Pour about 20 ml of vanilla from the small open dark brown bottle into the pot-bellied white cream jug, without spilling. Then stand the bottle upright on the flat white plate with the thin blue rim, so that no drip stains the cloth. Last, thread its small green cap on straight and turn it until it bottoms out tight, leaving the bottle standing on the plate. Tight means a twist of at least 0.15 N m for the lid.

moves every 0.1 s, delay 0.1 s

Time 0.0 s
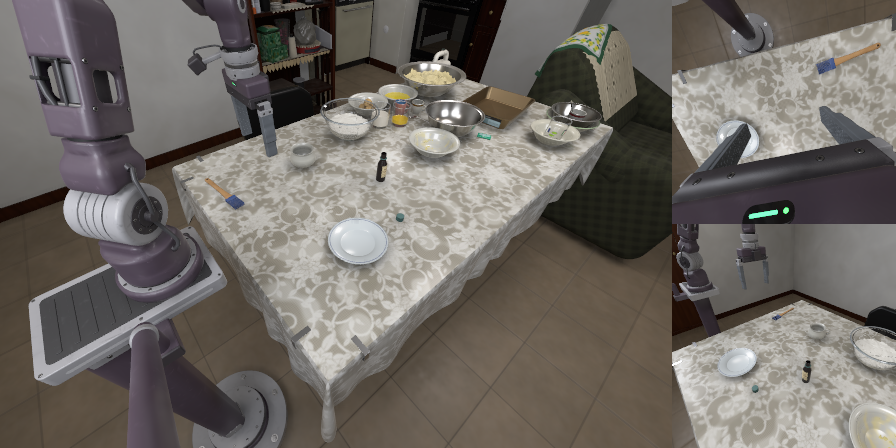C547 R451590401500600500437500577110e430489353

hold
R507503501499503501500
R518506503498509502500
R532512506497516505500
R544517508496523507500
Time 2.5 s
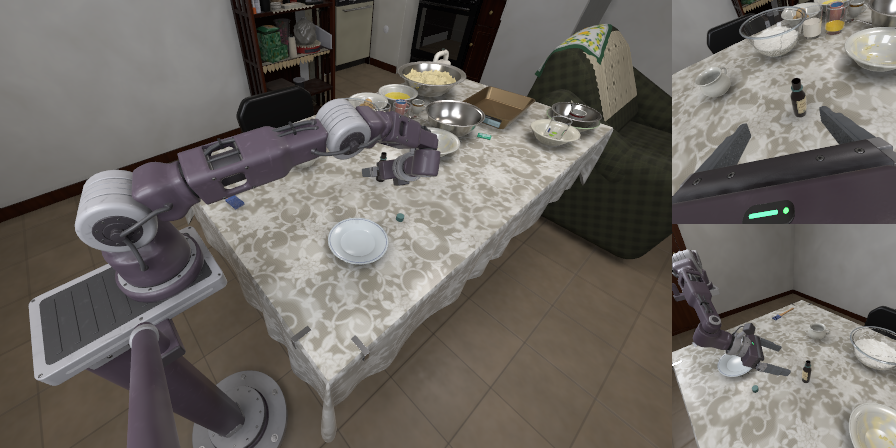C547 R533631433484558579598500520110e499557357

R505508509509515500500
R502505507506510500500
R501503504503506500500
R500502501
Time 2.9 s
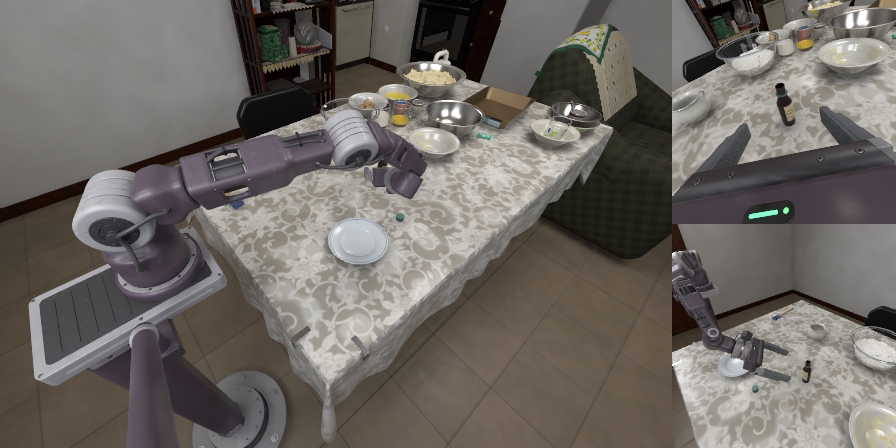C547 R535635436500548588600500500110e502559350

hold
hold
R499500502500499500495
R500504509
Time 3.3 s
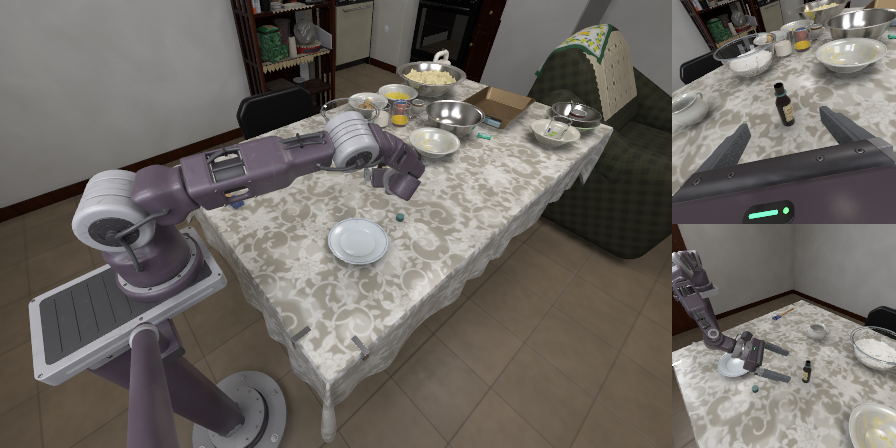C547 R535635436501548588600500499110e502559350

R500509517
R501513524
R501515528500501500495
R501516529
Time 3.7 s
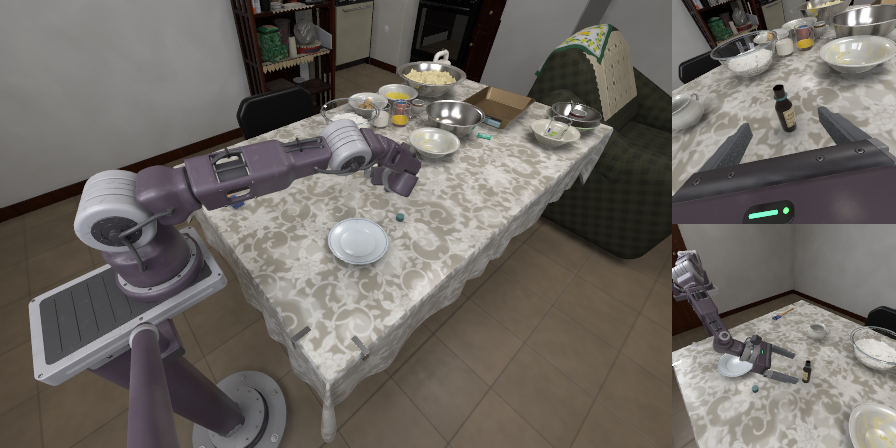C547 R535640445500548588600500500100e499568358

R501516528500500499495
R501513524
R501510519500501500495
R501507513
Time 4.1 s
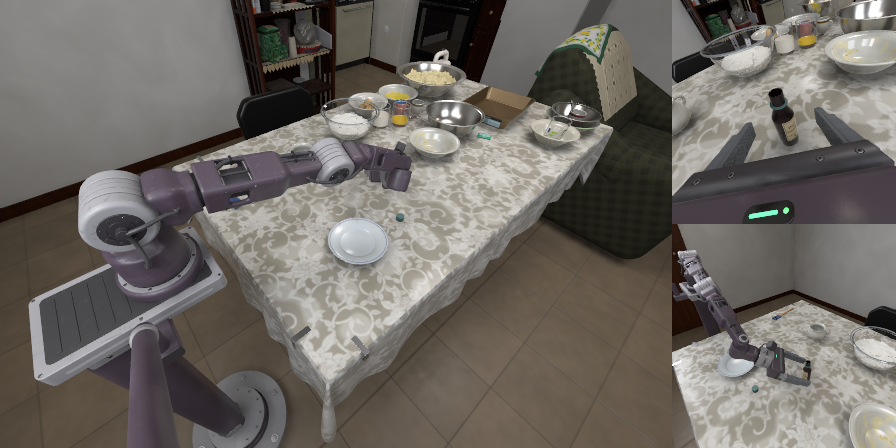C547 R535645455499548588600500501090e492582367

R501505508500501500495
hold
R501501501500500499495
hold
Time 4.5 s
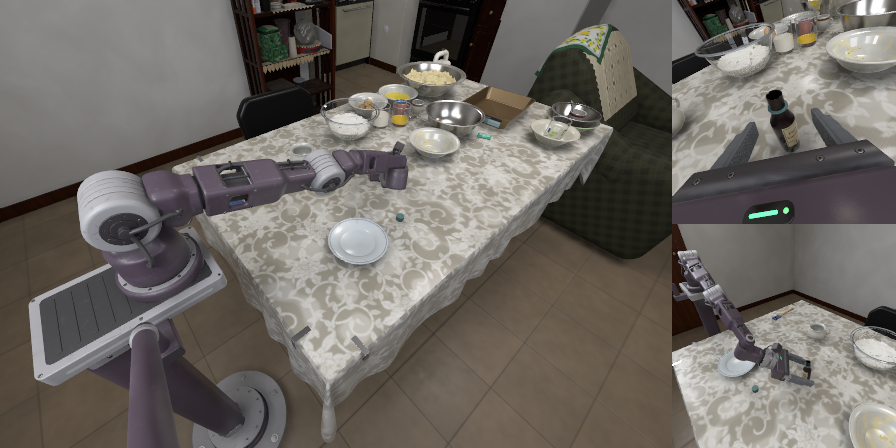C547 R535646457500548588600500500080e489587369

R500500501501500500495
hold
R500500500500500500495
hold
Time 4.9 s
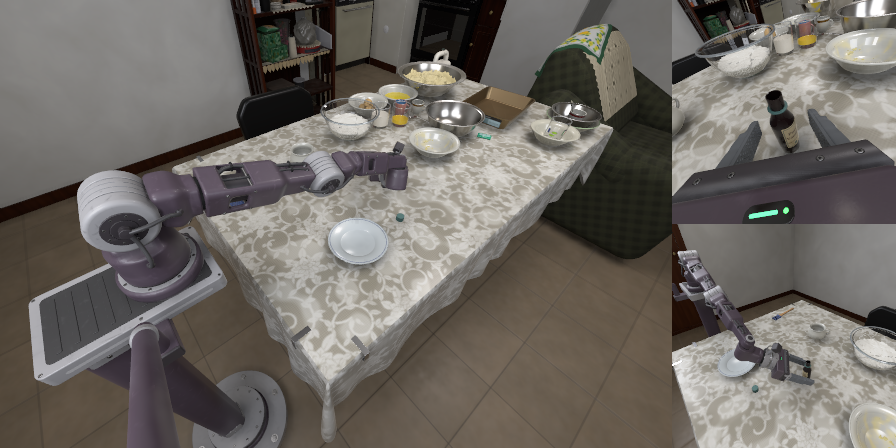C547 R535646458500548588600500500070e489588369

R500500500500500500495
hold
R500500500500500500495
hold
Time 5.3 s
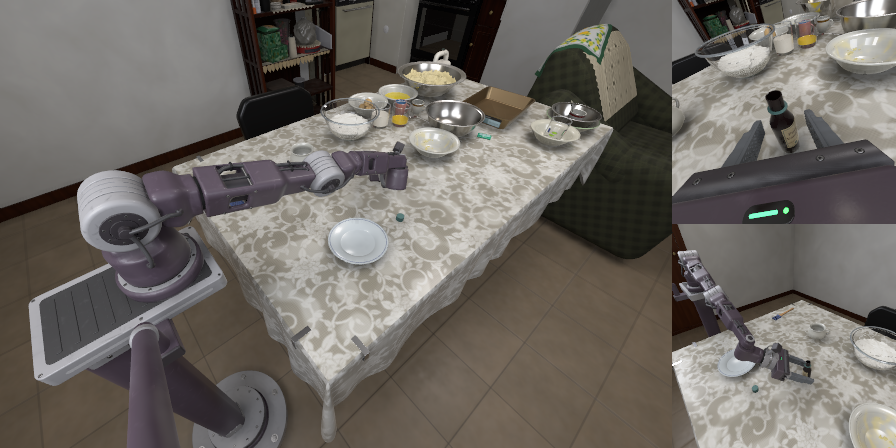C547 R535646458500548588600500500060e489588369

R500500500500500500495
hold
R500500500500500500495
hold
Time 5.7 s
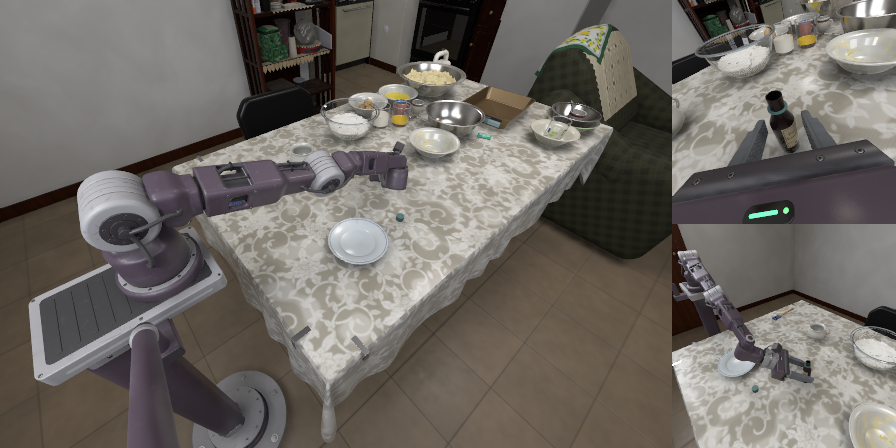C547 R535646458500548588600500500050e489588369

R500500500500500500495
hold
R500500500500500500495
hold
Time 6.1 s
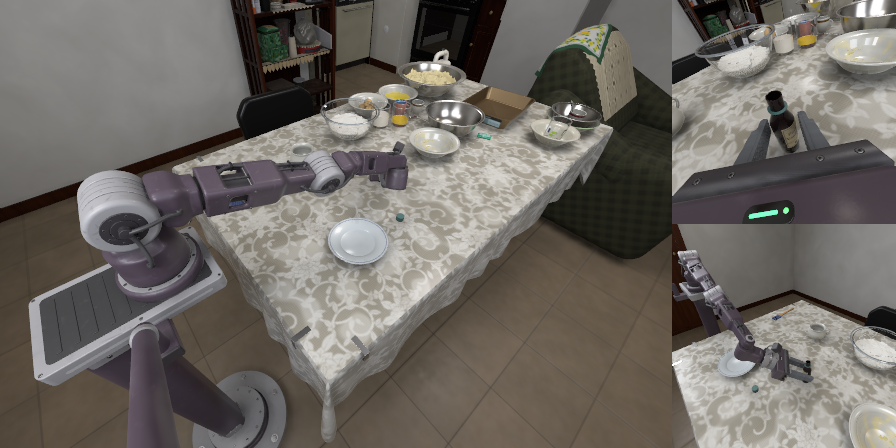C547 R535646457500548588600500500040e489588369

R500500500500500500495
hold
R500500500500500500495
hold
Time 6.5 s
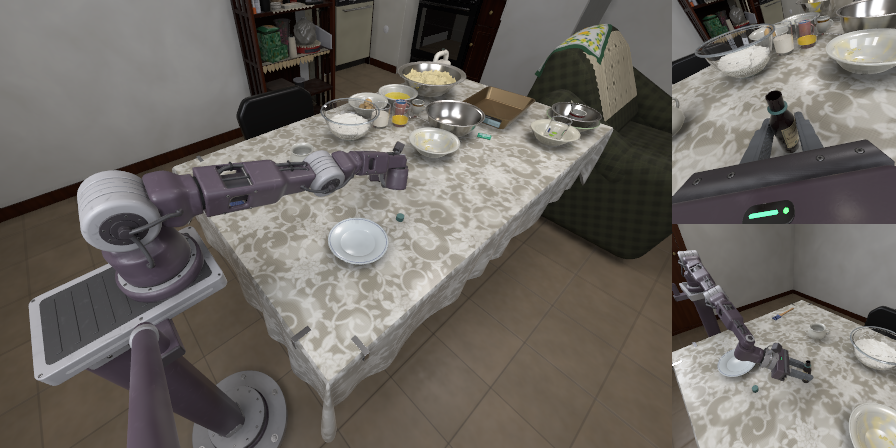C547 R535646457500548588600500500032e489588369

R500500500500500500495
hold
hold
hold
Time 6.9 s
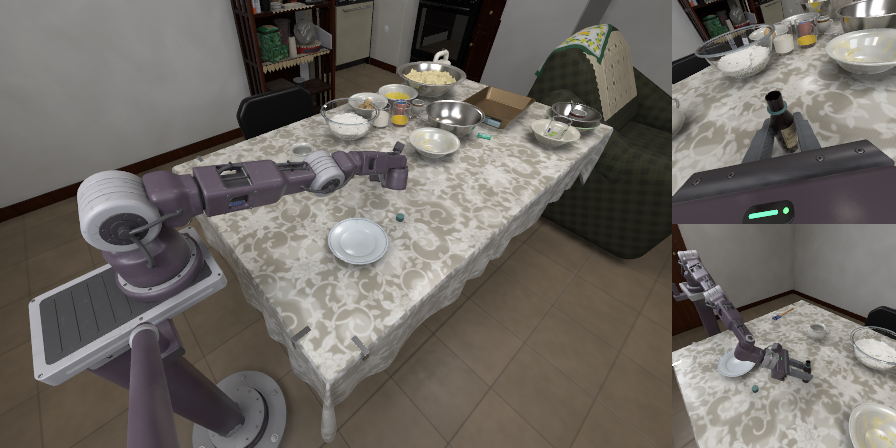C547 R535646457500548588600500500032e489588369

R499490500
R498478500
R494464502499499499500
R486457505498497498500
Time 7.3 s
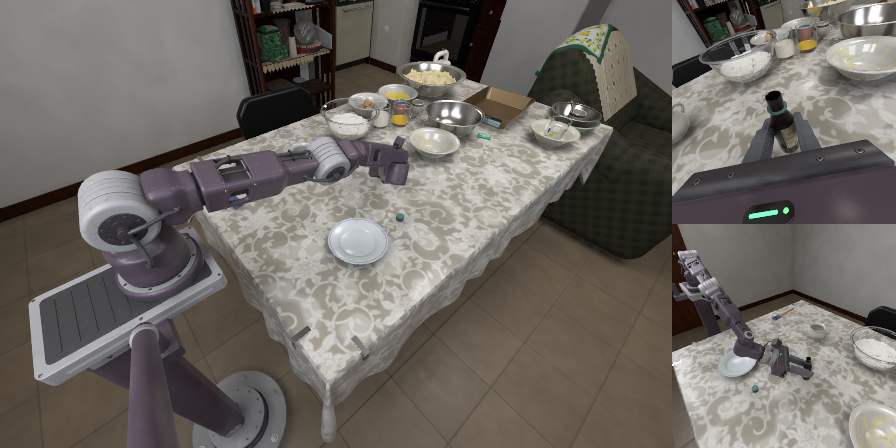C547 R535640458500548588600500500032e492580368

R474461510497494496500
R464471515497491493500
R457485518496489491500
R454496519495489489500
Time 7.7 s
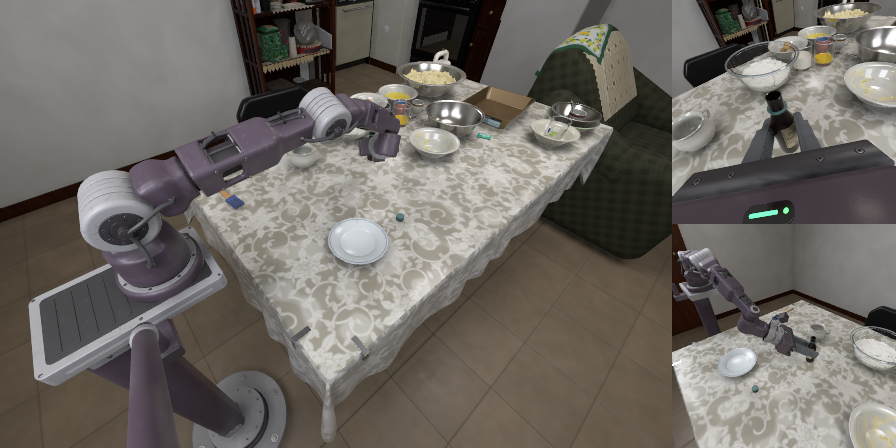C547 R521626463496552585599490511032e490554371

R456502518495489487500
R459503517495490486500
R463503516495491485500
R466502514496492484500
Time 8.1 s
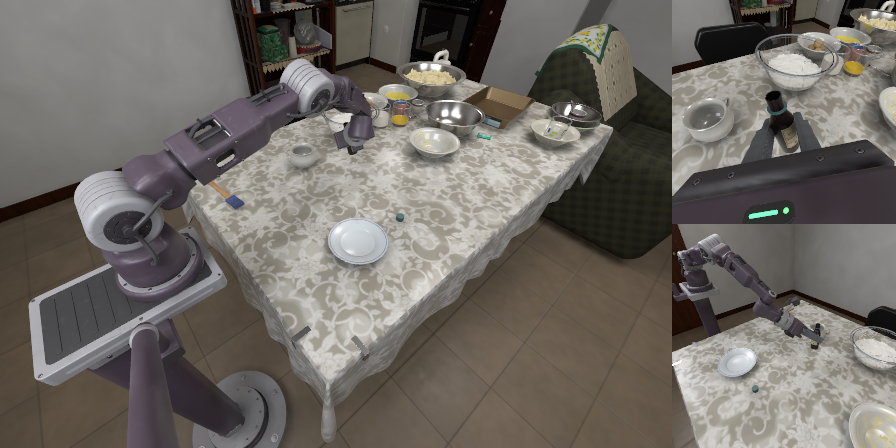C547 R505627470495559581593474525032e484549376

R467503513496492483500
R469503513496492483500
R470503514497492483500
R472502513497493484500
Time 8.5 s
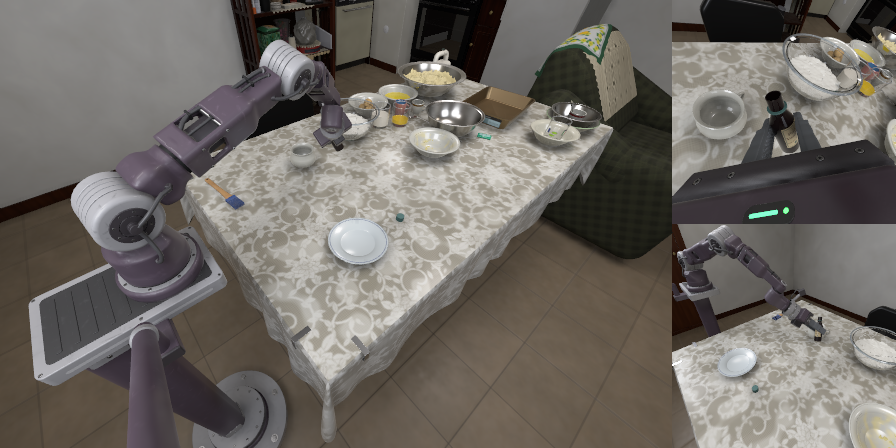C547 R492628476501564577581454537032e475544382

R476502510498494486500
R482501508499495489500
R488501506499497492500
R491501504499498495500
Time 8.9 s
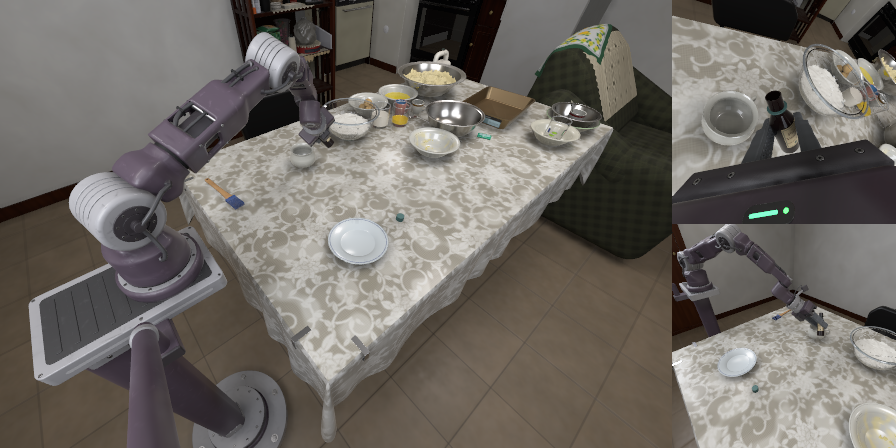C547 R483629480507565576568441544032e469542387

R496500501500499497500
hold
hold
hold
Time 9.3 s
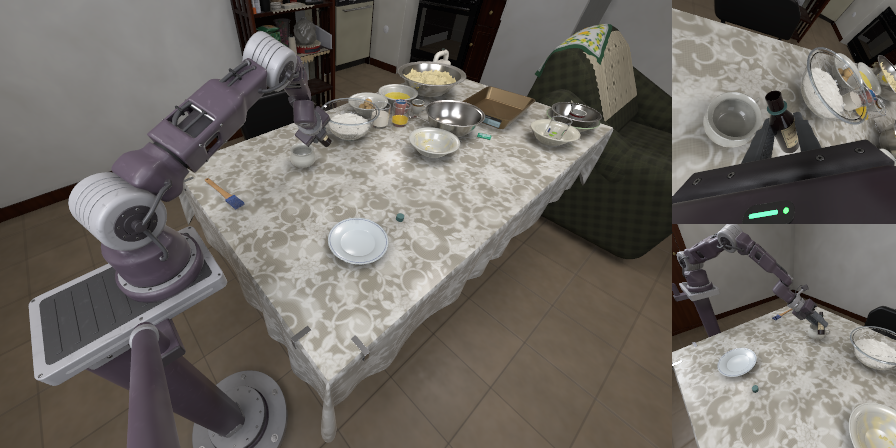C547 R481629480509565576565439545032e467542388

R502504501500500496500
R503508501499500490500
R504510500499500485500
R503509499499500482500
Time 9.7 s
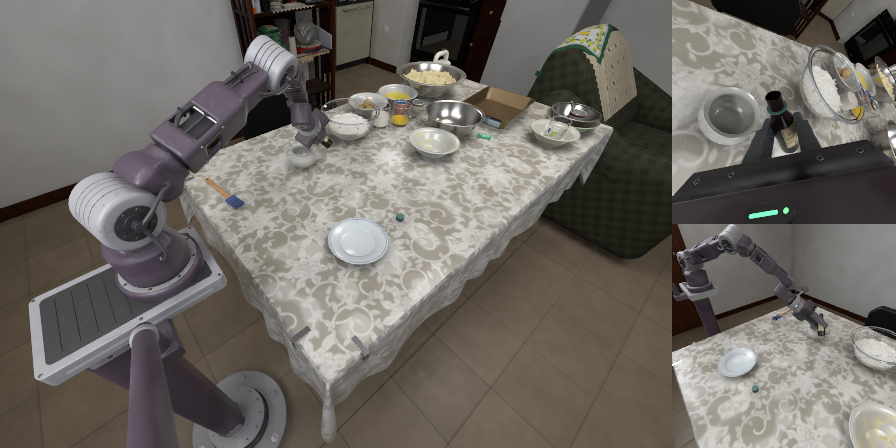C547 R482631481514564575559433546032e467543388

R503508500499500481500
R502507500499500481500
R503505500499500480500
R502503499498500480500
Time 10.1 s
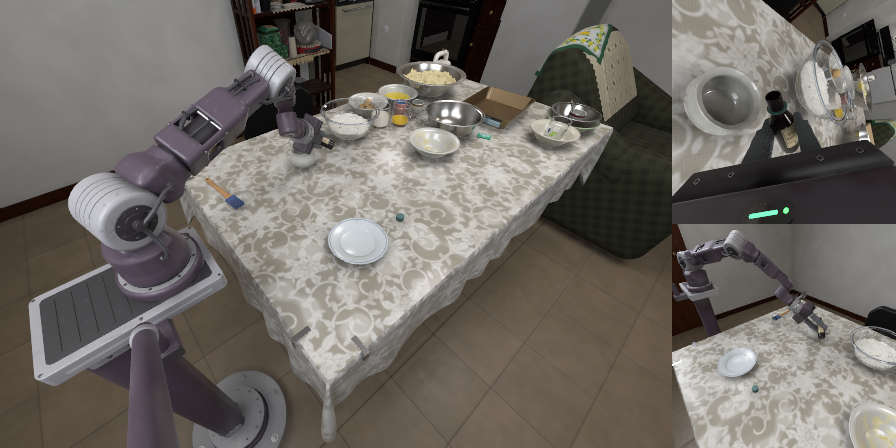C547 R483634481531559574538420547032e466548390

R502501500498501482500
R502500500499501485500
R501500500499500487500
R501500500499500488500
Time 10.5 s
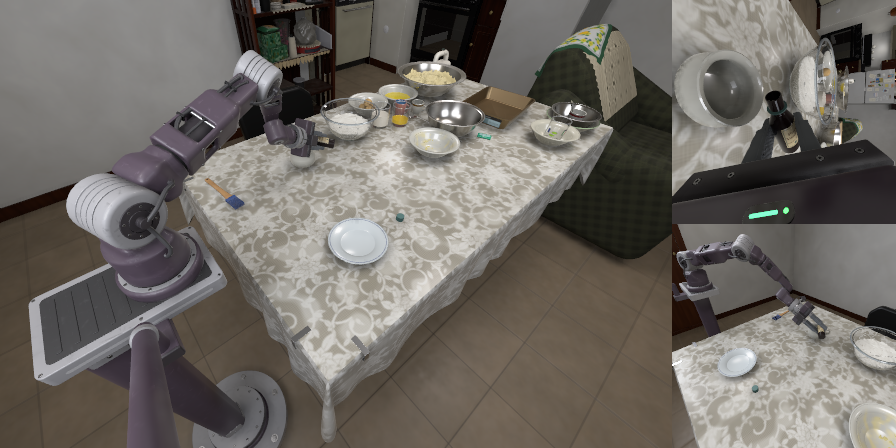C547 R484635480546550573516414549032e458552396

R501499500499500489500
R500498500499500490500
R500498499500501492500
R500498500500501494500
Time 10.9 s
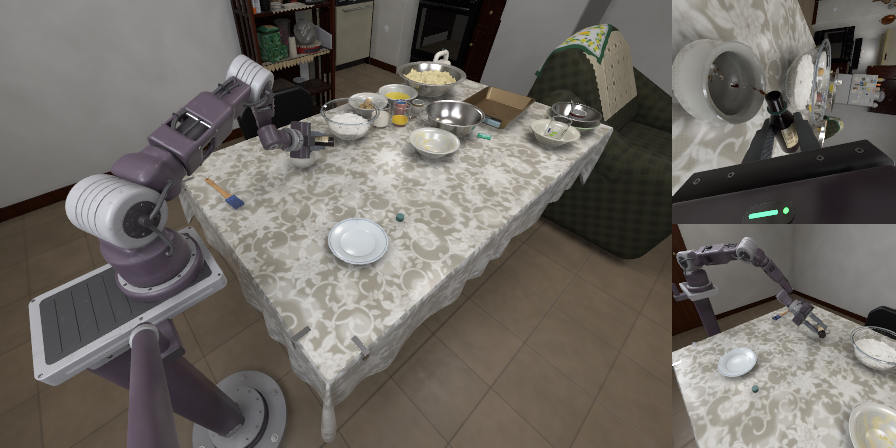C547 R484634480553544573505413550032e454553398

hold
hold
hold
hold
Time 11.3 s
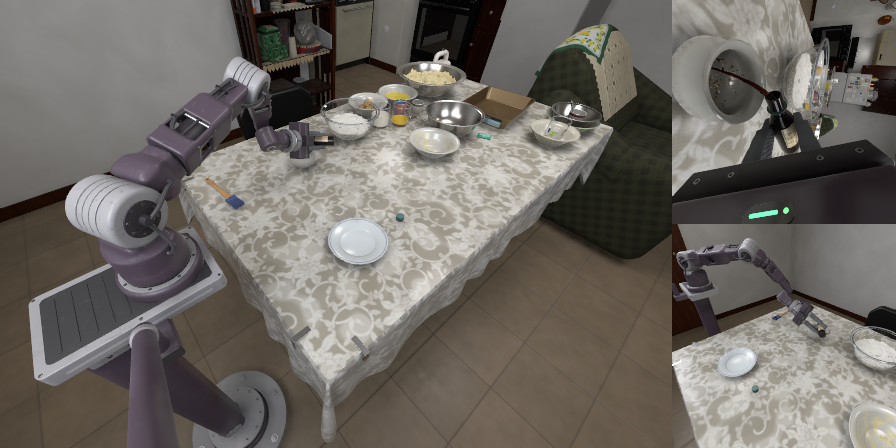C547 R484634480555542572502413550032e452554399

hold
R500500500500499501500
R500501500500499506500
R500503500501500511500
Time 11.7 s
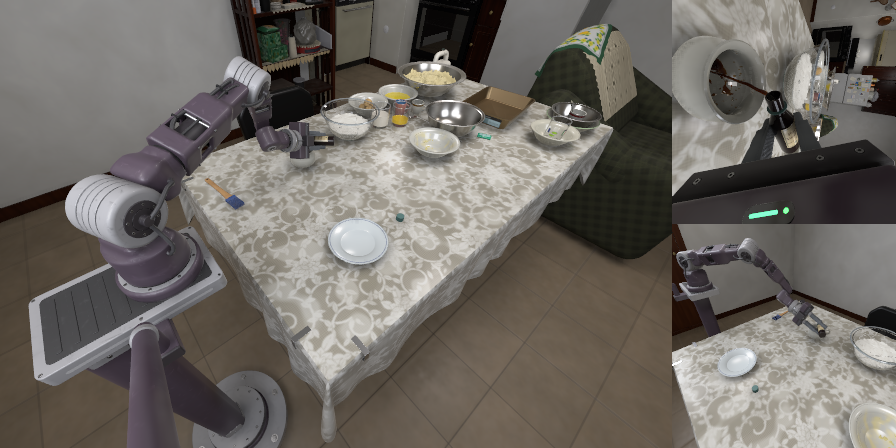C547 R484634481553544573504413550032e453554398

R500503499501501516500
R499502500501500518500
R498499500501499519500
R498498500502500519500
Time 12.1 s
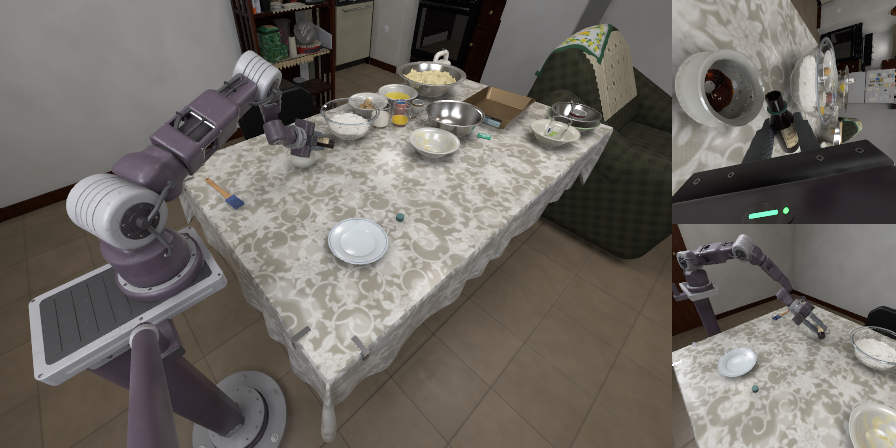C547 R484635480543553573522415548032e458551395

R497497500502500519500
R497494501502500519500
R498493500501500519500
R497493500501499519500
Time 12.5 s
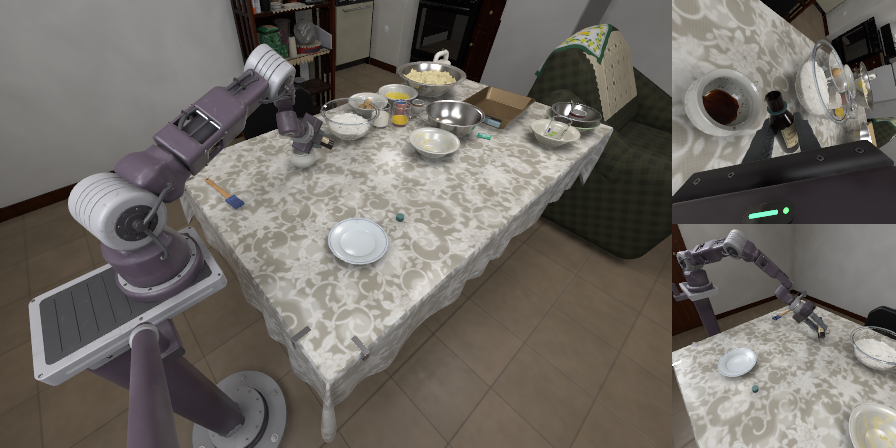C547 R483633481527561574546424546032e466547390

R498492500502499517500
R498492500501500514500
R498493500501500510500
R498493501501500508500
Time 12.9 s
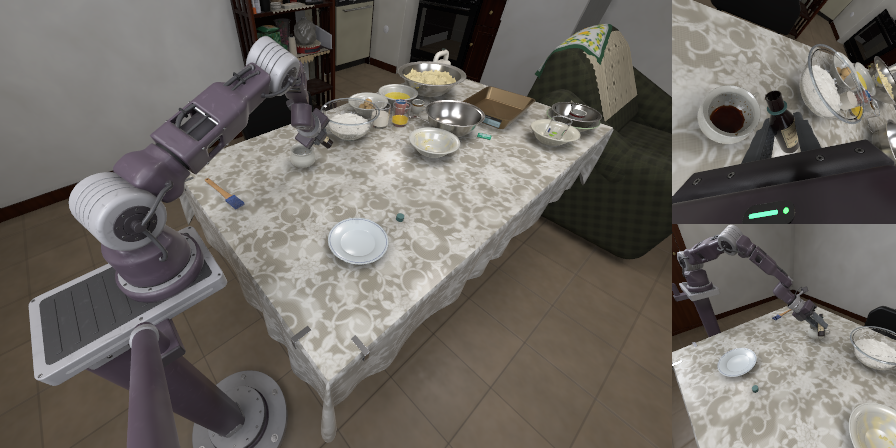C547 R482630481512565575561435546032e468544388

hold
hold
R499500500
hold
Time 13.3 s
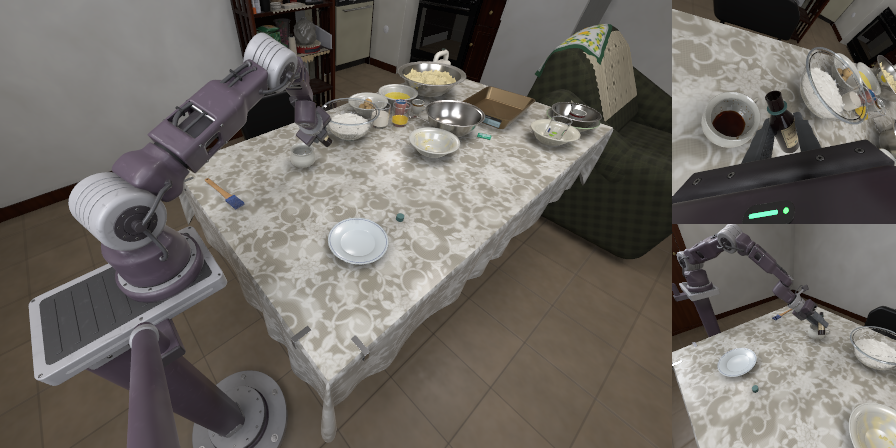C547 R481629481509564576565438545032e468542388

hold
hold
hold
hold
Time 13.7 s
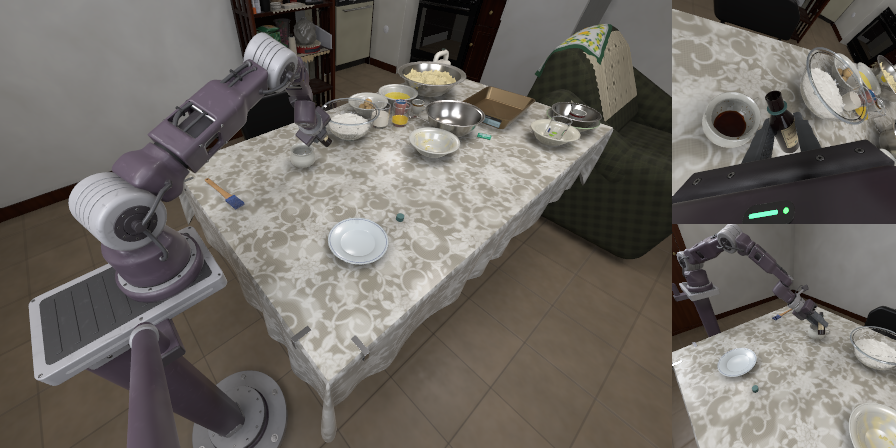C547 R481629481509564576565438545032e468542388

hold
hold
hold
hold
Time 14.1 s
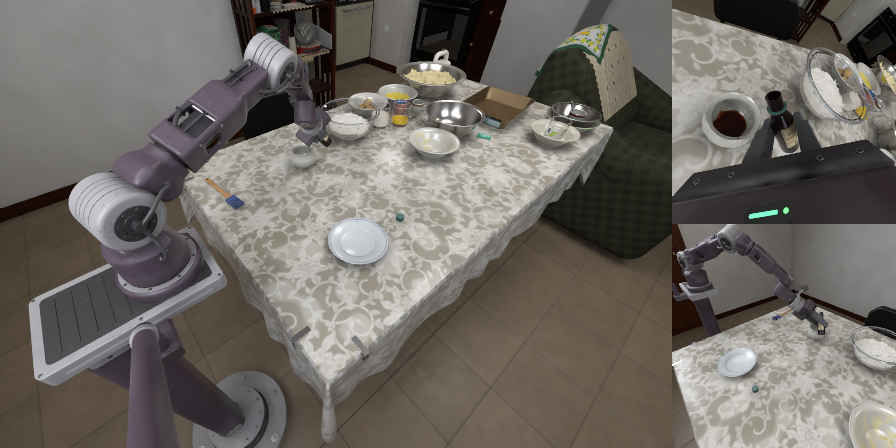C547 R481629481509564576565438545032e468542388

hold
hold
hold
hold
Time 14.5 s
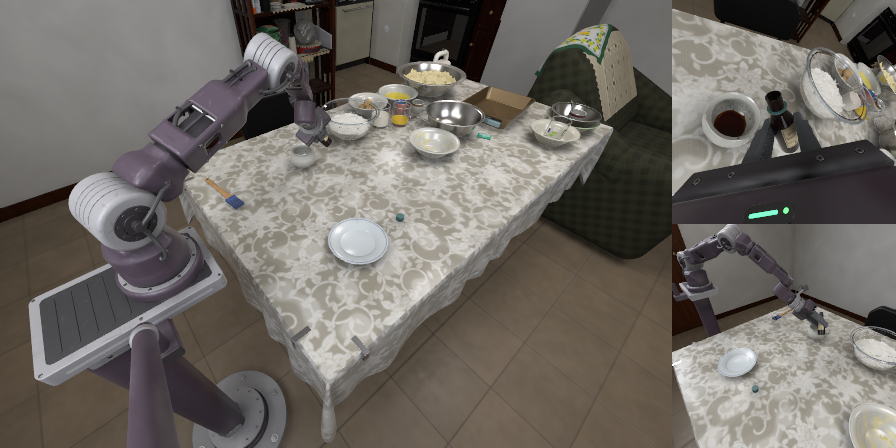C547 R481629481509564576565438545032e468542388

hold
hold
hold
hold
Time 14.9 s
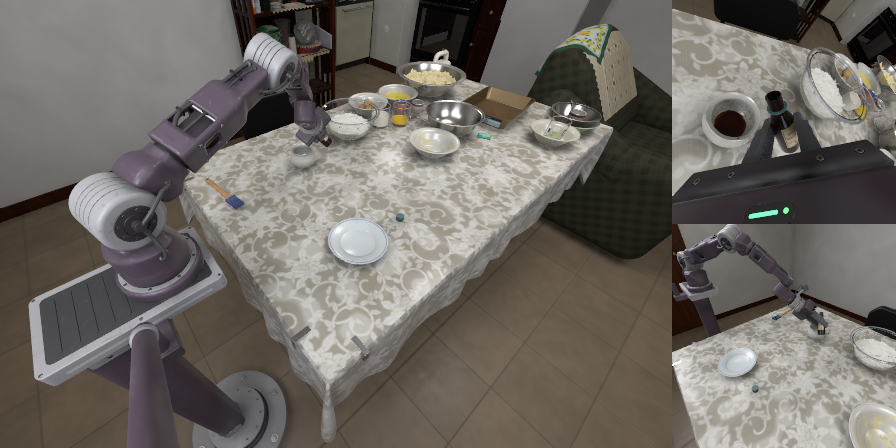C547 R481629481509564576565438545032e468542388

hold
hold
hold
hold
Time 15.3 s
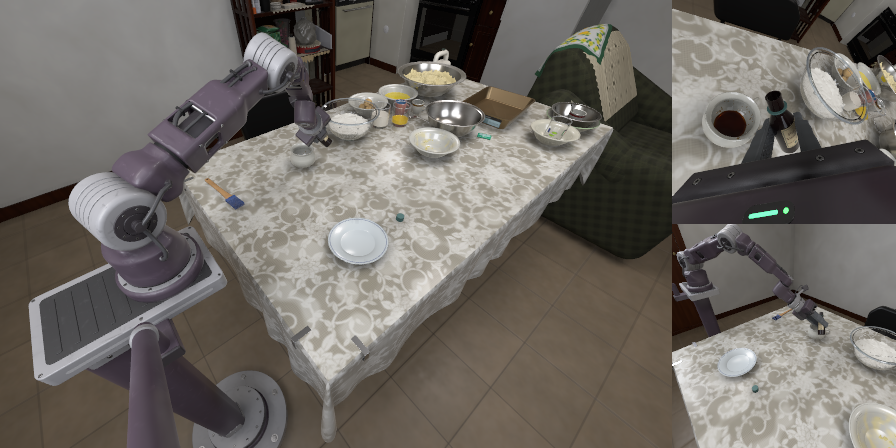C547 R481629481509564576565438545032e468542388

hold
hold
hold
hold
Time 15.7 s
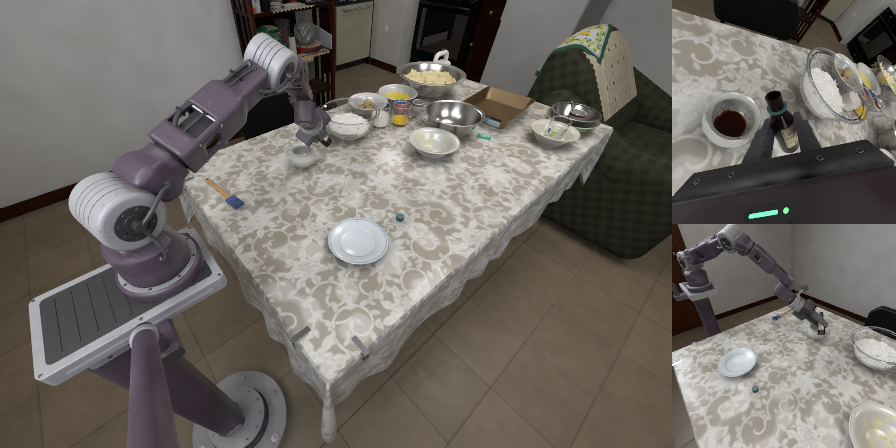C547 R481629481509564576565438545032e468542388

hold
hold
hold
R501504500499500496500
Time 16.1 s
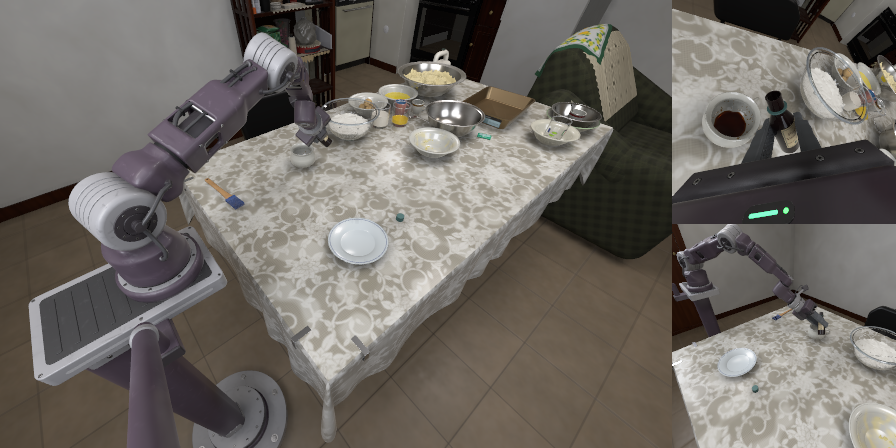C547 R481629481509564576565438545032e468542388

R502508499499500490500
R503510499499500485500
R504508500499500482500e506513500
R502508500498500481500e498512505
